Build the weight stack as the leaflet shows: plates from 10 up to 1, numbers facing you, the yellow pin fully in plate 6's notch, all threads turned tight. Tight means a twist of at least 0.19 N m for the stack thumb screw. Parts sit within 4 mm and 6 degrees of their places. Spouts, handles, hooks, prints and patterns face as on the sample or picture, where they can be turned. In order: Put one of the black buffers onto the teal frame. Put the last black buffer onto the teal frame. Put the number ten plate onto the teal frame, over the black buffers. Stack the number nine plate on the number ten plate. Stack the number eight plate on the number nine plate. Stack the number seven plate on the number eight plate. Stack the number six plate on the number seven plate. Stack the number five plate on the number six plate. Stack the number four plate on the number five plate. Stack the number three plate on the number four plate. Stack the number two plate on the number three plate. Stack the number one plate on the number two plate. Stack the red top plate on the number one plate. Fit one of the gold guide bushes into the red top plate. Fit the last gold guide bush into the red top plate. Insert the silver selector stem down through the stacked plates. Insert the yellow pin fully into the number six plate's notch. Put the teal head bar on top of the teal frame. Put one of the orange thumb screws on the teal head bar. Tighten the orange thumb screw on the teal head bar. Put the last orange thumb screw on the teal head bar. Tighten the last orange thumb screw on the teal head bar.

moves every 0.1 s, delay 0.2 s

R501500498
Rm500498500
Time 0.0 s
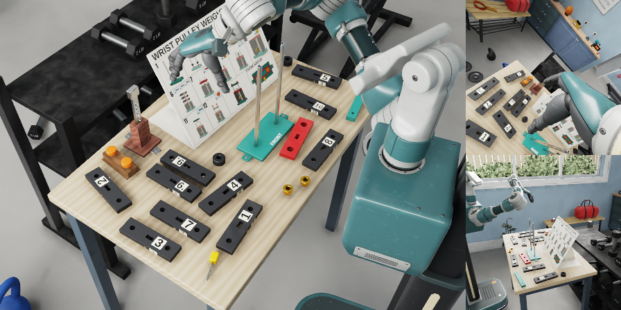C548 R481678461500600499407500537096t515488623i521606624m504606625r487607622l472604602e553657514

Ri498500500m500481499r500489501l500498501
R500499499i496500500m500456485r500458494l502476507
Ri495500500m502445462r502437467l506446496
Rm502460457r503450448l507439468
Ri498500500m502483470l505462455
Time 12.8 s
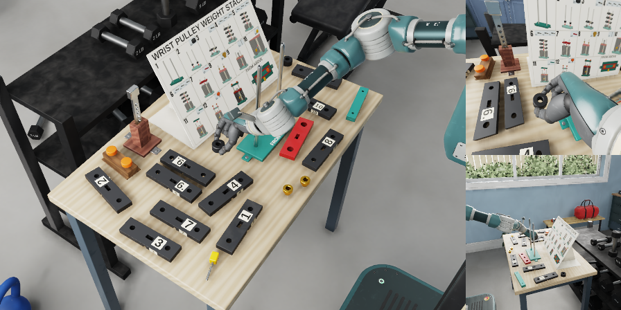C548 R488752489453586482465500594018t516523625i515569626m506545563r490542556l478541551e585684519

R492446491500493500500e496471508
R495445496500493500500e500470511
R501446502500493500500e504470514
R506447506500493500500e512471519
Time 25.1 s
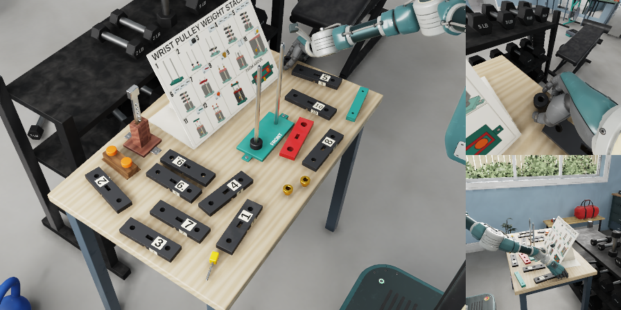C548 R543772600450586509518500598032t516514624i515578625m506544574r490540566l479539559e629689542

Rt499504500i500495500
Rt499504500i500495500
Rt499505500i500496500
Rt499505500i500495500
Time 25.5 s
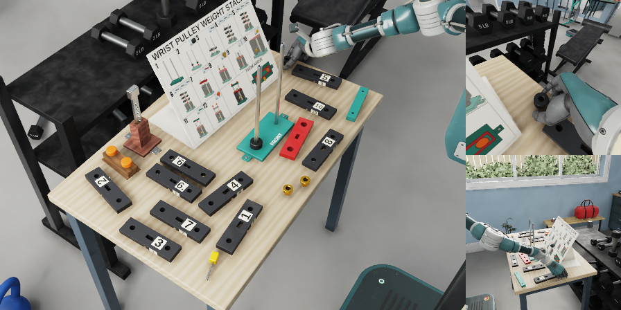C548 R543772600450586509518500598027t516516625i515572625m506544574r490540566l479539559e629689542

Rt499506500i500495500
Rt499506500i500495500
Rt499506499i500495500
Ri501496499
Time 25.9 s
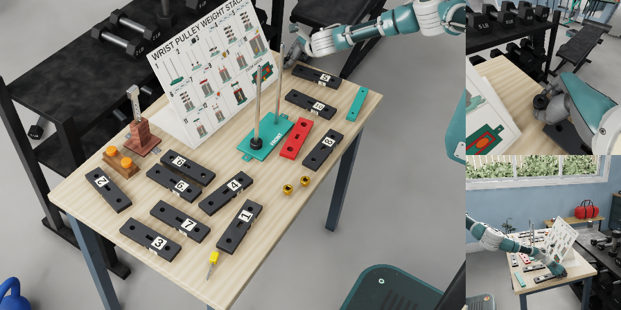C548 R543772600450586509518500598021t517519625i515568626m506544574r490540566l479539559e629689542

Rt499512497i501490497m500500498r500500498l500500498
Rt500518496i502484495m500500497r500500497
Rt500519496i502484495m500500497l501500497
Rt500519496i503483495m500500497r500500497
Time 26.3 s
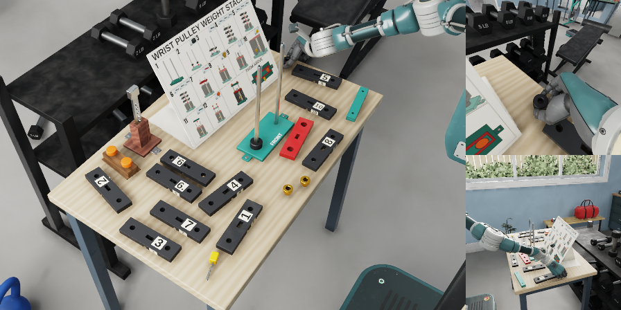C548 R543772600450586509518500598019t517521624i515566625m506544572r490540564l479539558e629689542

Rm500500497r500500497l501501498
Ri502483495m500500497r500500497l500500498
Rm500500497r500500497l500500498
R501498499
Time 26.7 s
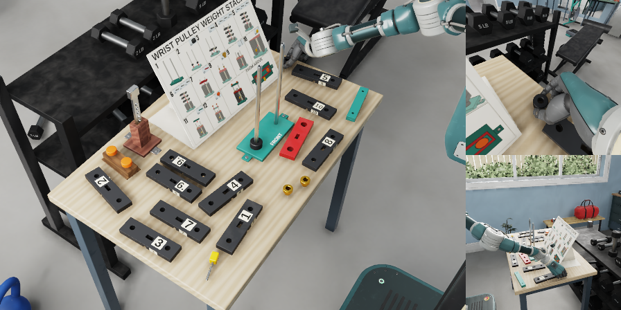C548 R543772600450586509518500598019t517521625i516566625m507544568r490540561l479540555e629689542

R501489499m500500497r500501497l500501498
R501478499t499516497i502486496m500500497l500501498
R500466499t500510498i502491498m500500497l500501498
R500459497t500508498i501492498m500501498r499501499
